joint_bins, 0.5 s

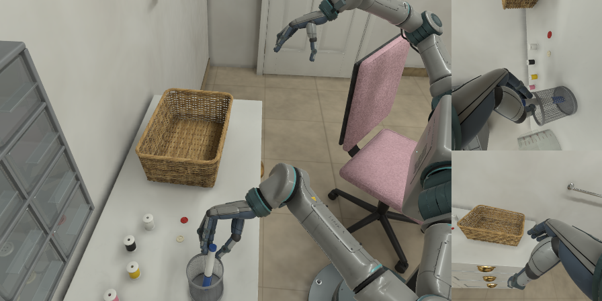R joints 130 55 84 99 82 81 -152, 550 -122 1103, 1 42 -91, 100 6 4, 93, tips 15 -10 122, 21 104 119, 4 105 123, -12 105 119, -28 102 98. L joints 125 93 65 122 -112 -98 43, 497 489 919, 0 74 -67, -100 0 0, 12, tips 15 -32 122, 21 -59 122, 4 -61 123, -12 -57 119, -28 -59 108. Torso joints 655. Camera 290 828 1586, 34 -65 -68, -89 -46 0

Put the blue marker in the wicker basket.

128 128 128 128 128 128 128 255 128 128 128 128 128 128 128 128 128 128 128 128 128 128 128 143 120 141 120 156 108 120 0 128 125 127 128 130 127 128 129 127 128 128 128 128 128 128 128
